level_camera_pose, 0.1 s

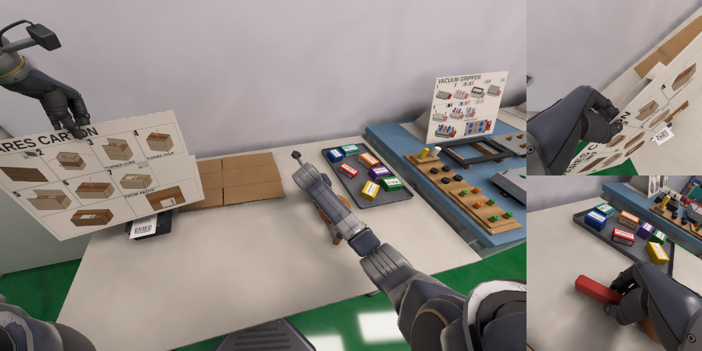R 207 613 494, -11 96 25, 92 0 40, 16, tips 16 29 124, 21 60 126, 4 61 124, -12 60 122, -27 60 110. L -426 252 372, 4 96 -27, 16 -28 -95, 0, tips 16 -40 124, 22 -53 126, 5 -51 124, -13 -48 121, -28 -50 109. Base. Head -3 47. Camera 1404, 0 73 68, 100 0 0
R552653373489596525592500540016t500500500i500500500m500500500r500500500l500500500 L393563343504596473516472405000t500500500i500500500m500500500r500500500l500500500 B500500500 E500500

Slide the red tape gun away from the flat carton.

R553653365486596523586500551001t503534485i499481493m501493497r500495498l500498500 L394563343504596473516472405000t499473487i497521489m499505497r501504499l500499500
